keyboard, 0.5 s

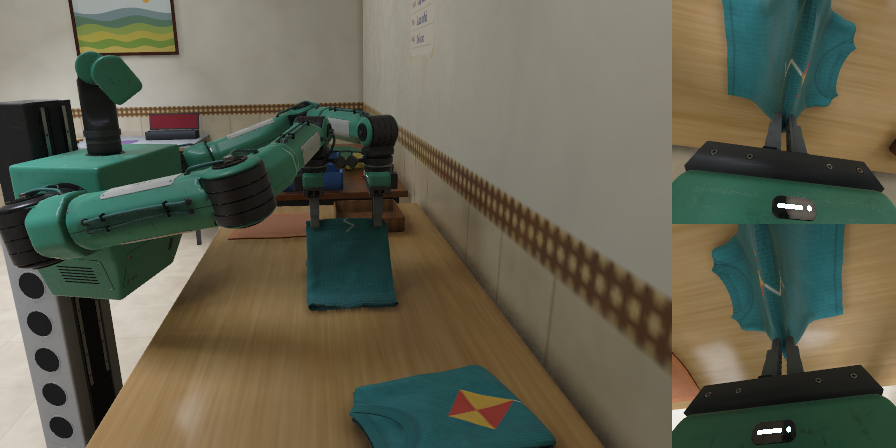R -56 338 1131, 0 100 1, 4 1 -100, 8. L 91 339 1136, 0 100 0, -4 0 100, 8. Base. Camera 497, -1 29 96, 100 2 0

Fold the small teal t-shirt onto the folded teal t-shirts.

R> r46 x1 L> r46 x1
